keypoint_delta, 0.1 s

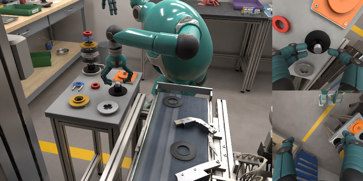R -156 325 1378, 0 100 0, 47 0 -88, 126, tips 0 -75 146, 12 74 147, -12 74 147. L -84 553 939, 1 100 0, 99 -1 16, 49, tips 0 33 129, 12 -33 131, -12 -33 131. Base. Camera 597, 0 53 85, 100 0 0

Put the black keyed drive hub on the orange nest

L500523499504500501495500499t500500501i500500500m500500500 B500500500
